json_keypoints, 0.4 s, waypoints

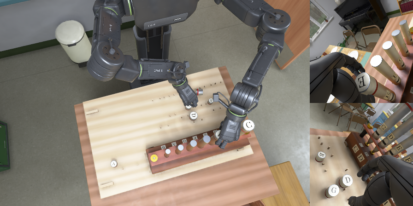R 443 18 144, 0 0 -100, 87 49 0, 40, tips 12 13 104, 20 65 105, 6 66 105, -8 34 55, -18 33 50. L 653 54 280, 0 -1 -100, -87 49 0, 45, tips 12 -10 104, 20 -68 105, 5 -68 105, -9 -34 55, -18 -33 50. Base. Camera 753 -219 1133, -32 8 -94, 27 96 -1
{"right": {"points": [443.0, 18.5, 264.2, 416.8, 3.5, 144.3, 469.1, 32.5, 144.2], "thumb": [12.0, 13.0, 104.3], "index": [20.2, 65.4, 104.9], "middle": [5.6, 65.5, 104.9], "ring": [-8.0, 33.9, 55.2], "little": [-17.9, 32.7, 50.0]}, "left": {"points": [652.8, 56.0, 400.2, 624.3, 70.4, 280.0, 680.8, 38.2, 280.3], "thumb": [12.3, -10.3, 104.3], "index": [19.7, -68.0, 105.4], "middle": [5.3, -67.9, 104.9], "ring": [-8.7, -33.7, 55.3], "little": [-17.8, -33.0, 49.6]}, "base": [0.0, 0.0, 0.000]}

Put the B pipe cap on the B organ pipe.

{"right": {"points": [444.1, 52.5, 256.1, 418.2, 38.4, 136.0, 470.7, 67.6, 136.3], "thumb": [11.8, 13.1, 103.9], "index": [20.2, 65.5, 104.8], "ring": [-8.1, 33.2, 54.6], "little": [-17.7, 32.7, 50.0]}, "left": {"points": [642.5, 65.0, 430.6, 613.7, 79.5, 310.5, 670.7, 47.1, 310.8], "thumb": [12.4, -9.6, 104.4], "index": [19.7, -68.9, 105.4], "middle": [5.3, -67.8, 104.9], "ring": [-8.7, -33.7, 55.5], "little": [-17.4, -33.1, 49.8]}, "base": [-0.2, 0.1, 0.001]}
